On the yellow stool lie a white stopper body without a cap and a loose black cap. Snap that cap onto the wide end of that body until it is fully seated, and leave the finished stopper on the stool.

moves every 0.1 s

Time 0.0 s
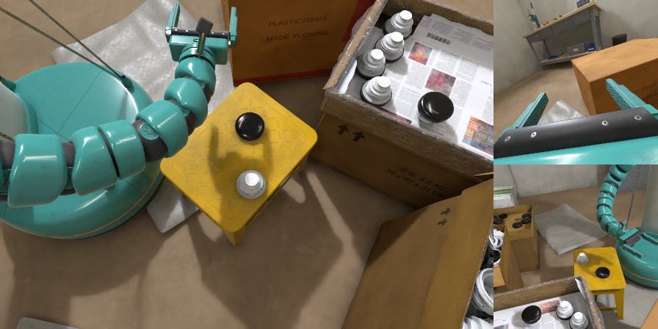C570 R480627384505509599600504494110e438603286

hold
R501499493499501500500
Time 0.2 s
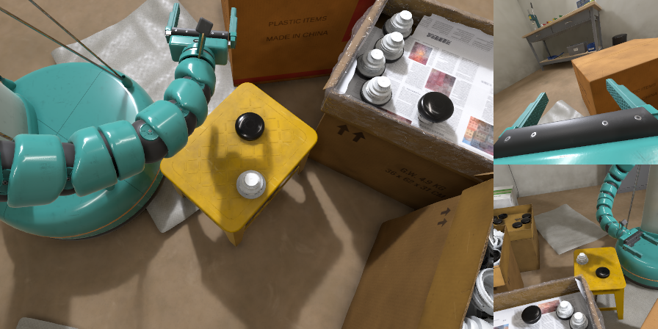C570 R480627384505509599600504494110e437603286

R504498480499502500500
R506498466498503500500
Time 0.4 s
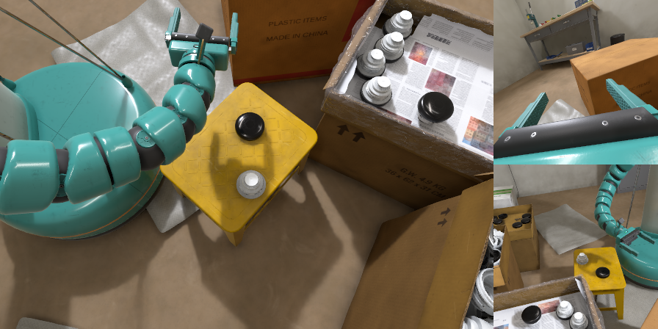C570 R481627380507510599600504493110e437602283

R509498456497505500500
R509498451496505500500
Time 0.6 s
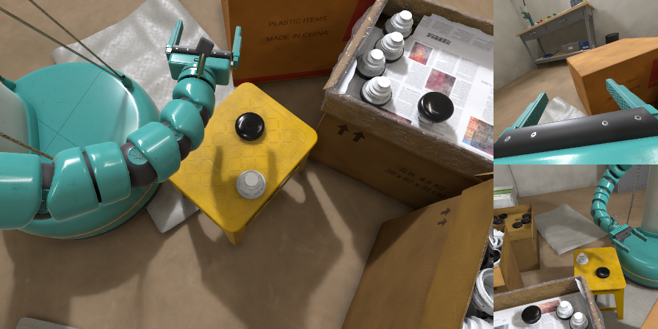C570 R484626368511513599599504488110e435599277

R509498449496505500500
R509498448497505500500
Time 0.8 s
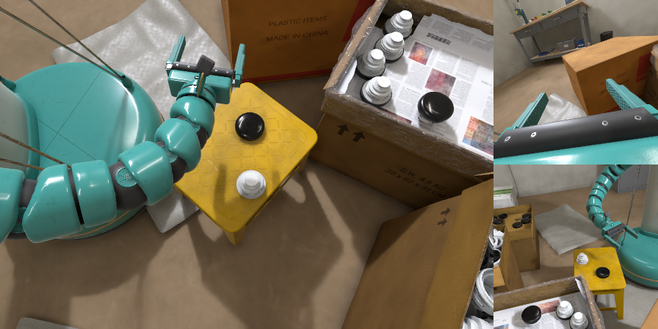C570 R486626357515516598599503485110e432596270

R510497449497506500500
R511497449497506500500
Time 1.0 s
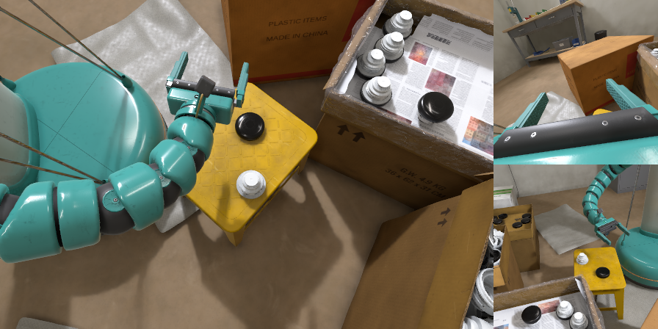C570 R488625346519518596598503480110e429593264

R510497449497505500500
R510497448497505501500
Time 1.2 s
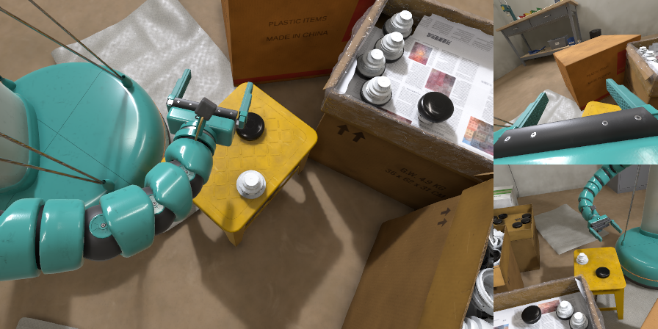C570 R489625338521520596597503478110e427589260

R511497449497506500500
R510496449497505500500
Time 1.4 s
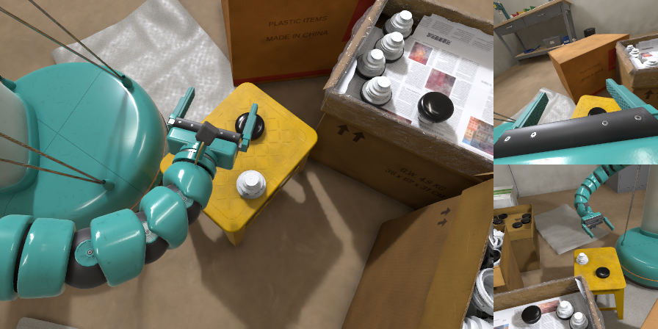C570 R492624324526523594596502472110e426586256

R510497449497505500500e495494487
R511497448496506500500e495499491
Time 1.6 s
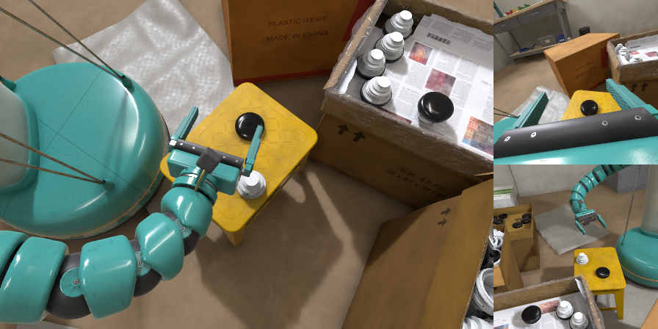C570 R494624313530526592595502469110e425584253

R510497449496506500500e496500492
R509497452497505500500e501499491
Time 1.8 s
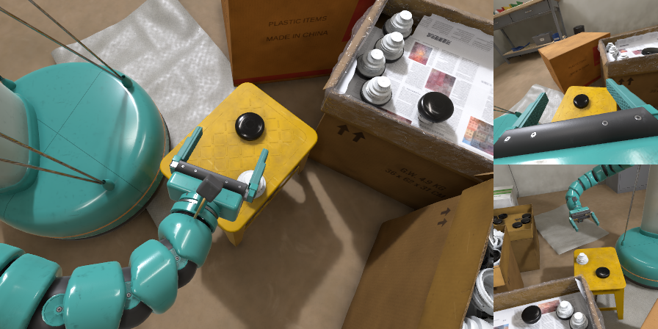C570 R496623305533528590594501466110e424584251

R508499457497504500500e503498491
R506498467498503500500e504500494
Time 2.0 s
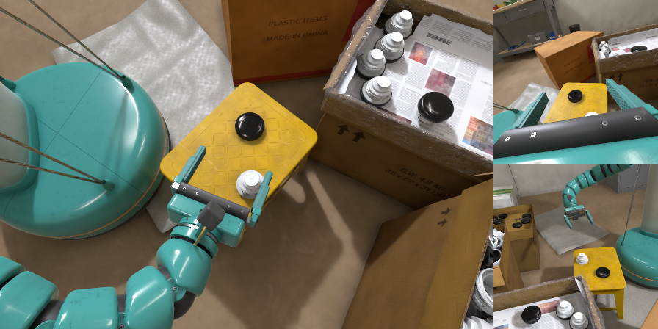C570 R498623293536530588592500462110e424584249

R504499477498503500500
R502499487
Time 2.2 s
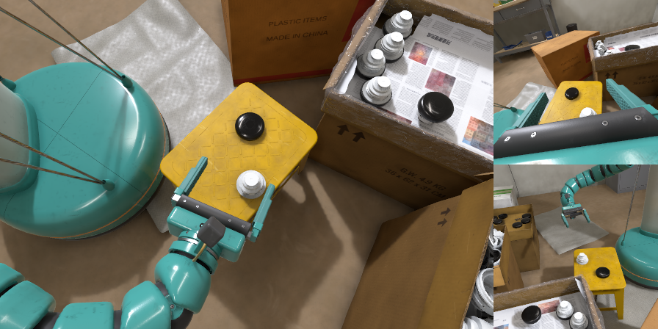C570 R499622290538531587592500461110e424583248

hold
hold
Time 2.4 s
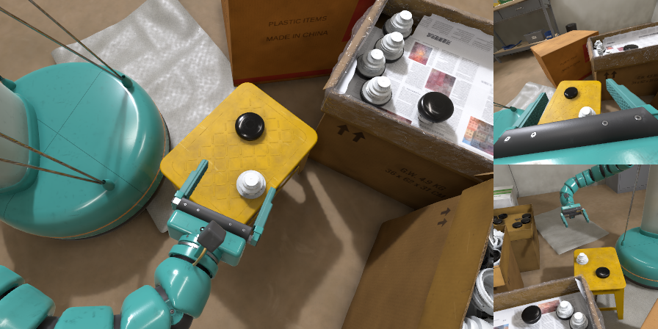C570 R499622288538531587592500460110e425583247

hold
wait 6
R500503501e501505500
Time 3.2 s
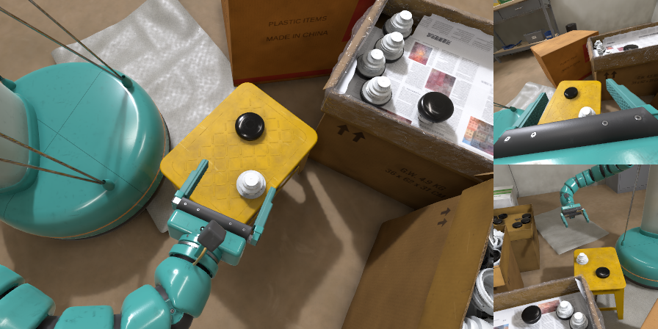C570 R499623289538531587592500460110e425583247

R500508501e501510500
R500514500e501516500
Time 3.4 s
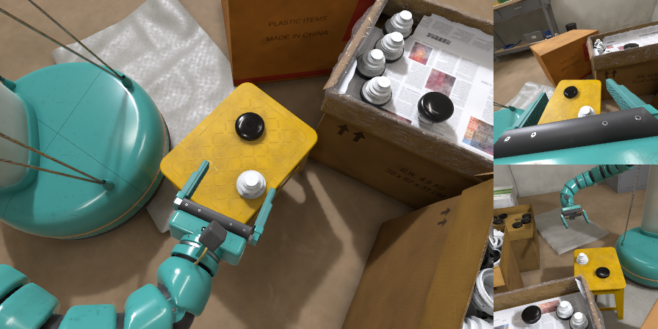C570 R499625289538531587592500460110e425585247

R500520500e501521501
R500525500e502524501
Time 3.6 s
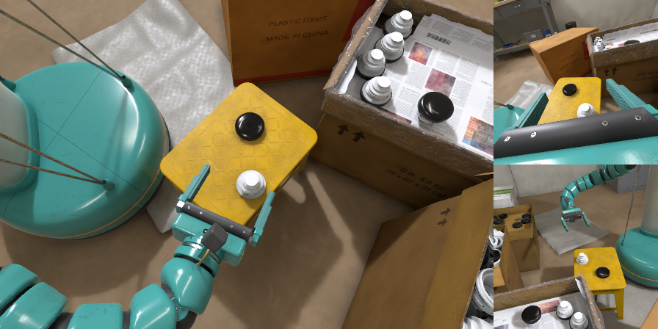C570 R499630289538531587592500460110e425589248

R499525501e502524501
R499523501e501523501
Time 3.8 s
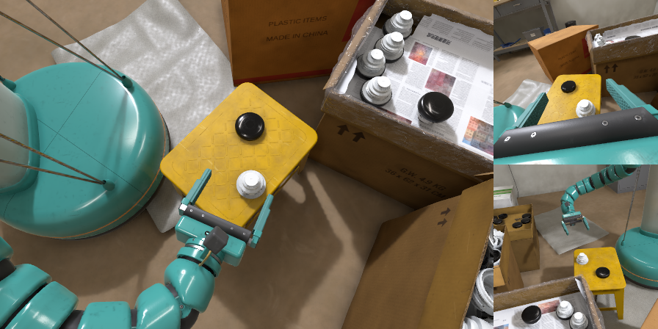C570 R499635289538531587592500460110e425594248

R500518501e500521500
R500519500e500522500
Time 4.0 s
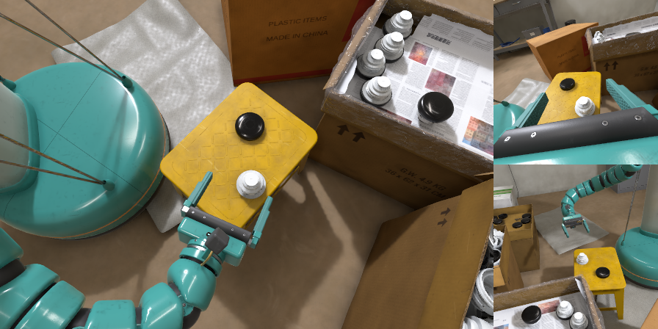C570 R499640289538531587592500460110e425599248

R499521500e501522500
R500520500e501521500
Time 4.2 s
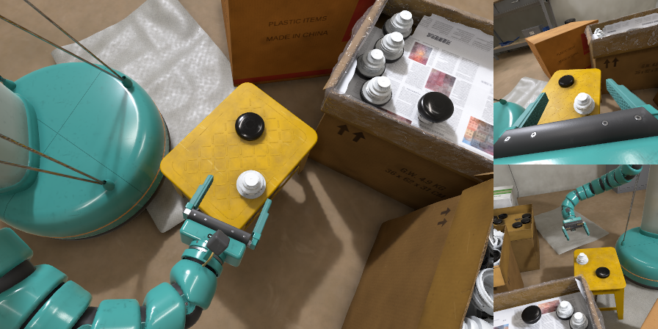C570 R499645288538531587592500460110e425604248

R500520501e501521500
R500521501e501522500
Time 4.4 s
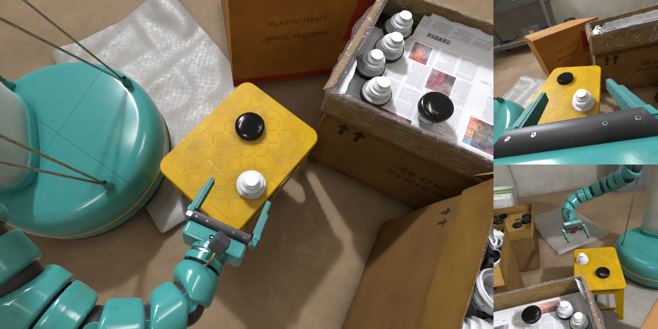C570 R499649289538531587592500460110e425608248

R499521501e500522500
R500520500e500522500
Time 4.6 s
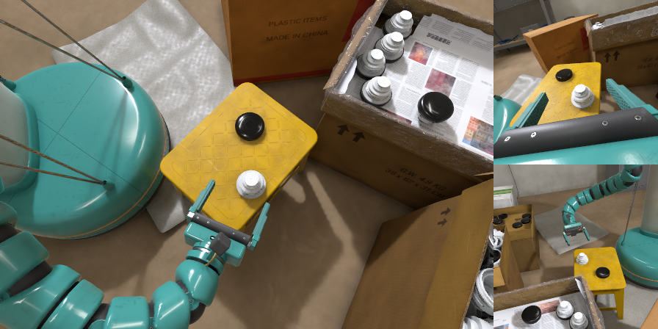C570 R499654289538531587592500460110e425613248

R500520500e501522500
R500521500e501522500
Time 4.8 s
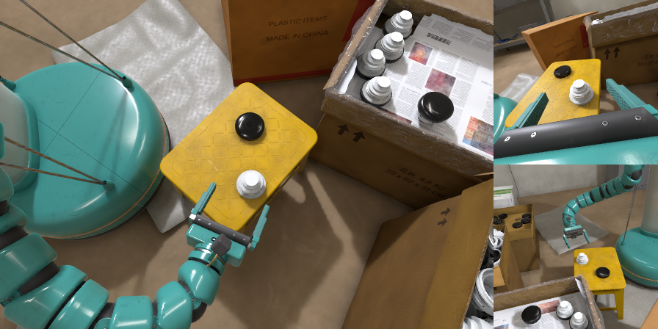C570 R499658289538531587592500460110e425617248

R500520501e500522500
R500516500e499520499
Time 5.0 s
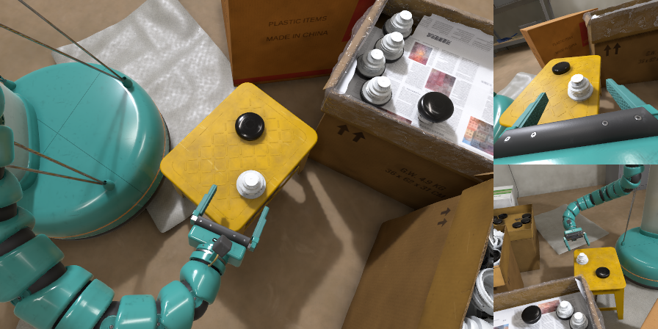C570 R499663289538531587592500460110e425622248

R499511500e499515499
Re500507499
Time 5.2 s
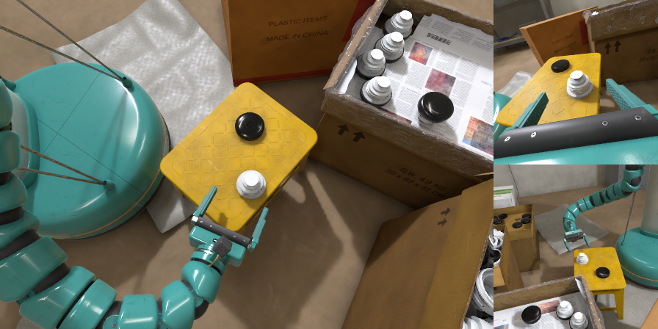C570 R499664289538531587592500460110e425625248

R500501500
hold
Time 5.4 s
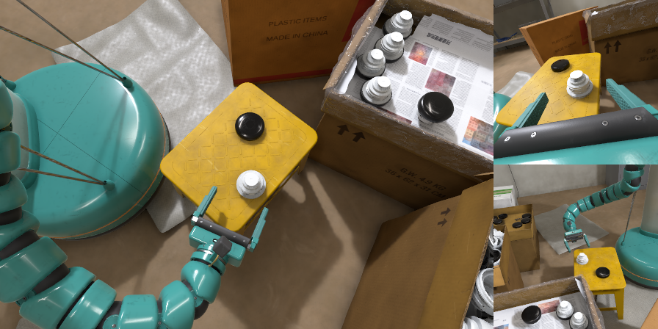C570 R499665289538531587592500460110e425625247

hold
hold
R504504507500500500489
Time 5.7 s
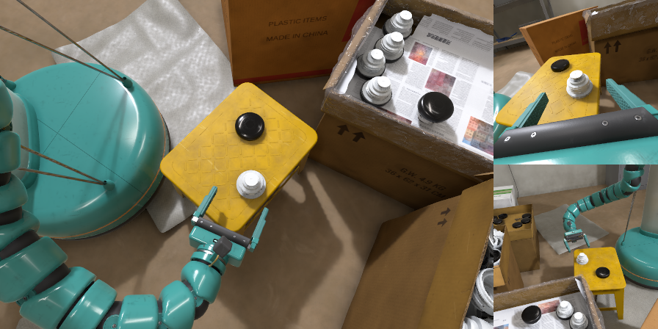C570 R499665289538531587592500460110e425625247

R508508514500500500477
R511510519
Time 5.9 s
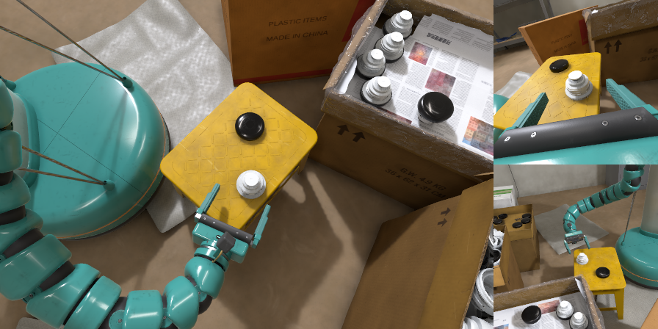C570 R501667291538531587592500460110e426627249

R511511520500500500474
R510509519
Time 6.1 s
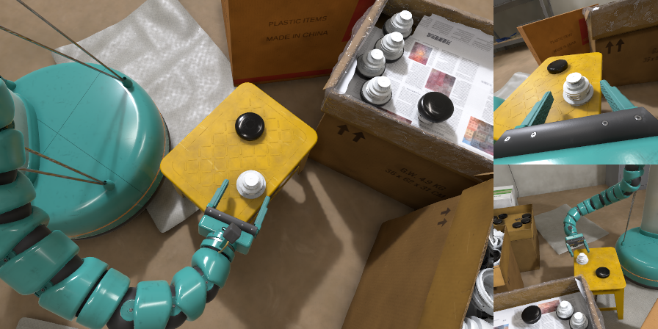C570 R503669296538530587592500461084e429629251

R508507516
R506505513
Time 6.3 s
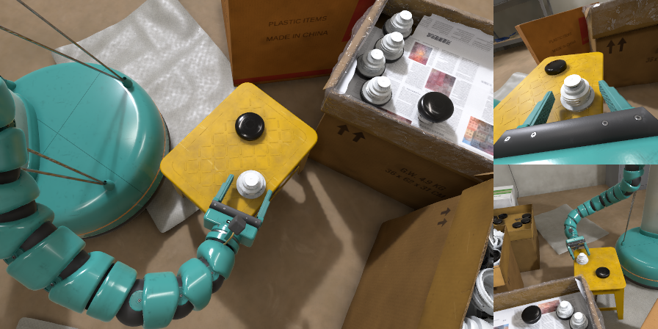C570 R505671299538531587592500460084e430630253

R504503510
R502501506
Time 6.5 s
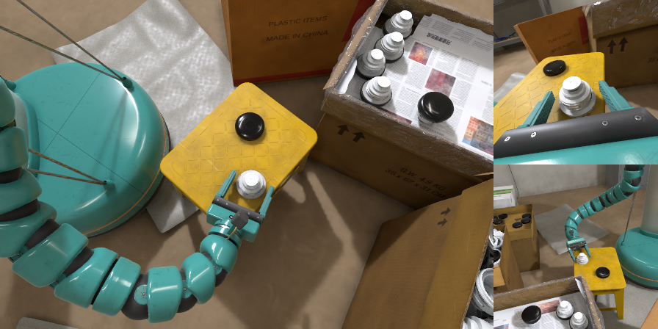C570 R506671302538531587592500460084e431631254

R500500502500500500497
R499500500500500500497
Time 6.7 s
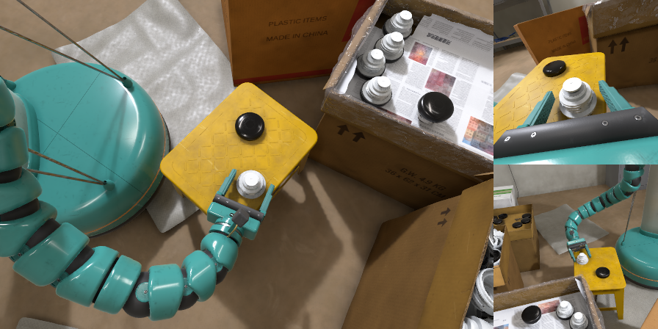C570 R506672302538531587592500460084e431631254

hold
R500500500500500500460
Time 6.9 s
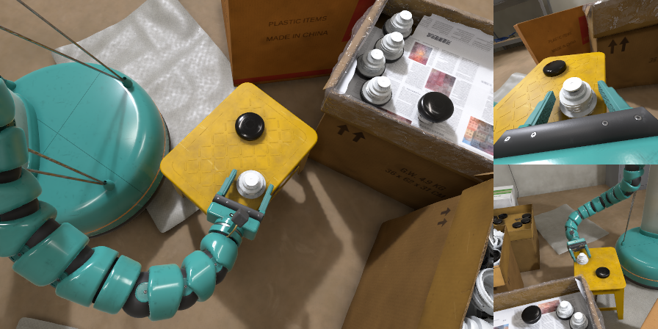C570 R506672302538531587592500460071e431631254

R500500500500500500460
R500499500499500500460
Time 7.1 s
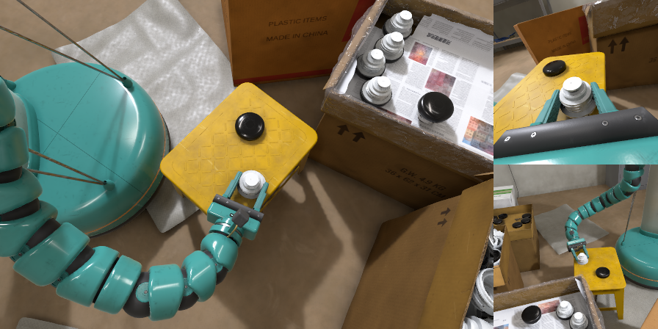C570 R506672302538530587592500460056e431632254

R500499500499500500490
R500499500500500500490
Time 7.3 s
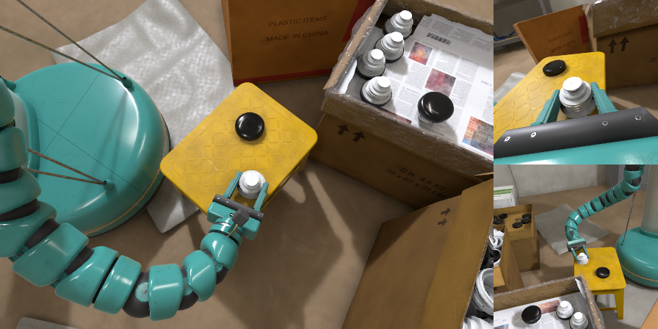C570 R506672302538531587592500460055e431631254

R500496500500500500490
R500490500
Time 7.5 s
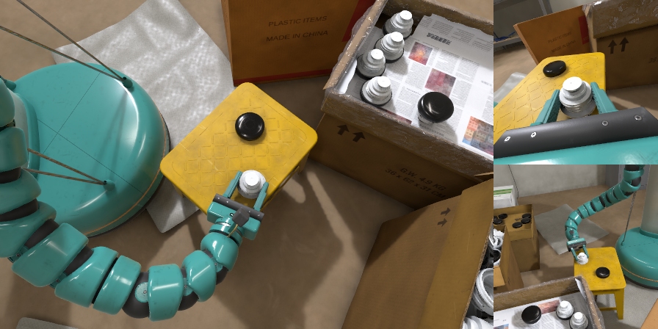C570 R506671302538531587592500460055e431631254

R500487500
R500487501
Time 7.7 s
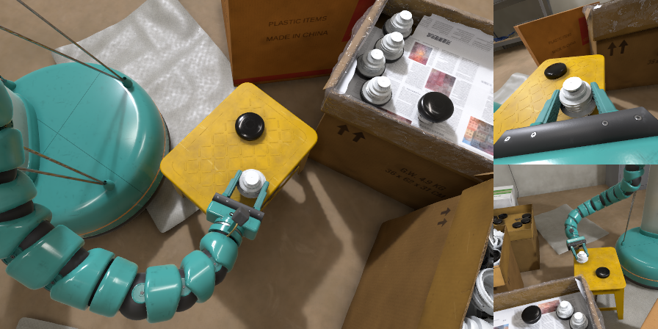C570 R506668302538532587592500460055e430629253

R499489501
R499492500
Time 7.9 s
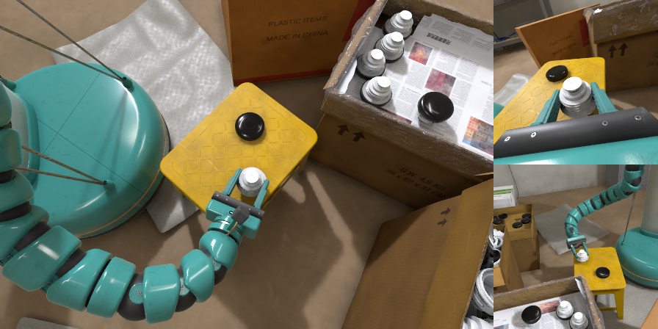C570 R506666302538531587592500461055e430628252

hold
R500498500
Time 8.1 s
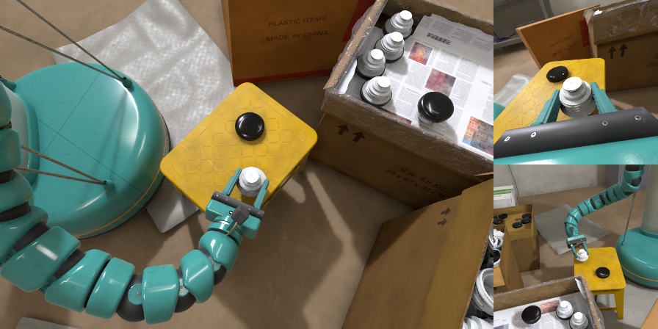C570 R506665302538531587592500461055e430628252

hold
hold
hold
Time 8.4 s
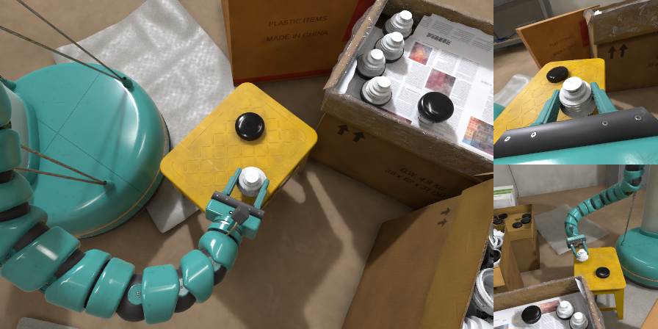C570 R506665302538531587592500460055e430628252

R497495498509505509500
R494490496517510519500
